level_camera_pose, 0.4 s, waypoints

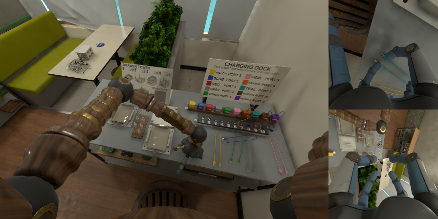R 123 75 510, -71 71 0, -50 -50 71, 56, tips 0 -38 179, 38 0 179, 0 38 179, -38 0 179. L 163 864 267, 0 100 0, -84 0 55, 24, tips 0 22 163, 144 0 160, 0 -22 163, -146 0 158. Base. Head 0 54. Camera 885, 0 81 58, 100 0 0
R531519377429571500450450571056t500500500i500500500m500500500r500500500 L541716317500600500416500555024t500500500i500500500m500500500r500500500 B500500500 E500500

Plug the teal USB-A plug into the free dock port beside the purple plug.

R531519378i501500500 L541721317500600500416500555024i503500497m500500501
